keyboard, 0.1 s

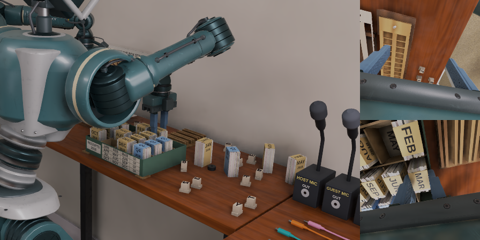R -42 494 1432, 0 100 0, 67 0 74, 31. L -319 391 1634, -1 100 0, -67 -1 -74, 110. Base. Camera 1377, 2 30 95, 100 -5 0

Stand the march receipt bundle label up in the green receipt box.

R> f1 x10
